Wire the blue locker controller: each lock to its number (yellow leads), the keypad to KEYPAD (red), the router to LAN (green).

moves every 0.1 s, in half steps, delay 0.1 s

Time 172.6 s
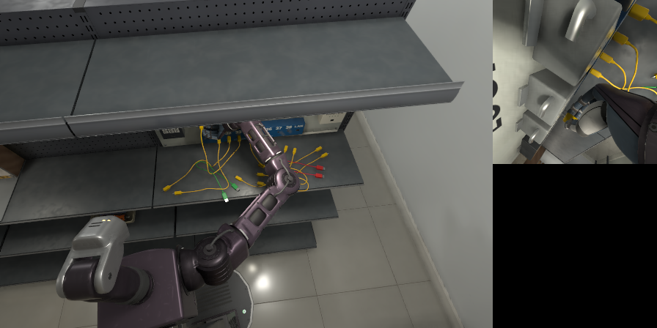C561 R457685399402506516508599510007t512529605i518550607m502549606r490545602l477541592e527674331

R495500516
R496500518
R495498521
R495498521t506538478i498473487m502486493l500499500
R496498518
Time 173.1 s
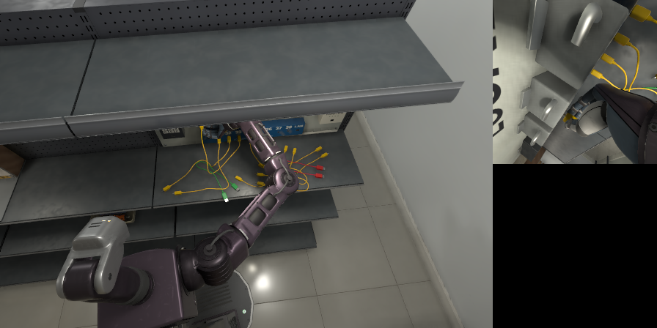C561 R457686400401507516508599510007t512529605i517550607m502549606r490545601l477541592e526674331

hold
hold
R498498513
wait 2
R497496508
R497498504t506538479r500497499
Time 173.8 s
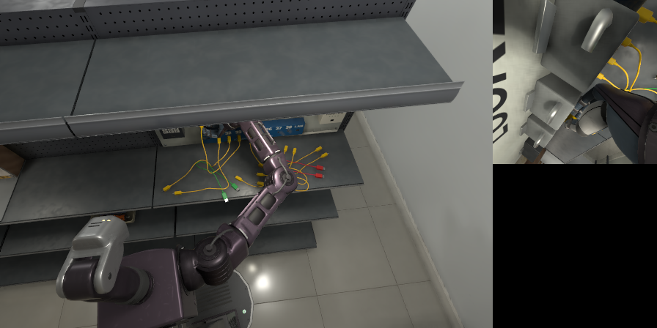C561 R457685401401507516508599510007t512529605i517550607m501549606r490544601l477540592e526674332

R498498501t504528486i499481491m503491495r500501500l499505501
R499498498t501508496i500496497m502500498r500505500l498511501
R498496496t500493499i500507498m502509499r500510501l499516500
Rt499491500i500508498m501509499r500510500l501515499
Rt499490501i500508499m501509500r500510501
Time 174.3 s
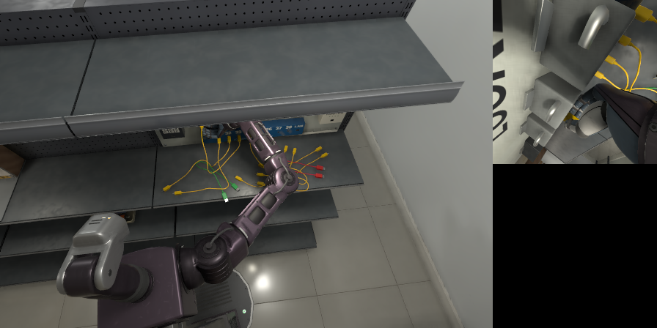C561 R457685401402506517508599510014t513527604i518554606m503553605r490551602l475552592e527674331

R500500496t500494500i500506499m500504500l501505500
Rt500498500m500501500
R498500496i500501500m500499500r500501500l500501500
R507498492t500501500i500499501
R518498486i500498501
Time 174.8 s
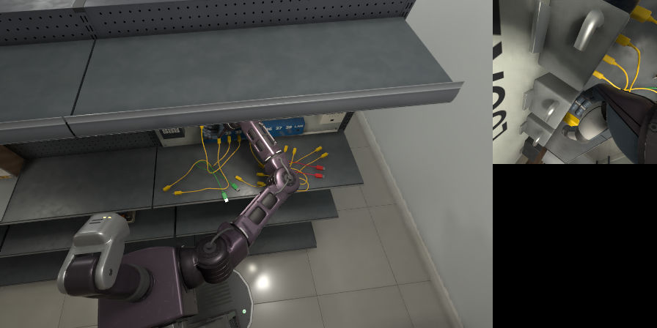C561 R457685401402506517508599510028t513520604i518561604m503559605r490559602l477560592e527674331

R532496479
R539494471502498499500
R541492465505496497500i500499500
R537490458511492492500
R537488454524486481500
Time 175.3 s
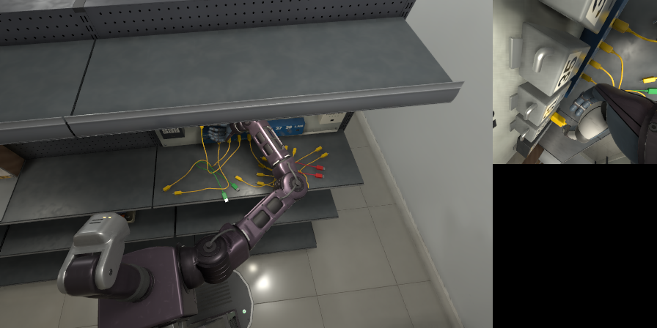C561 R465685395401506516508599512025t513521604i518559605m503559605r490559602l477560592e534673325

R539488453534478474500
R539490453541474470500
R537494454542474467500
R536500456539474466500
R534504457538474465500
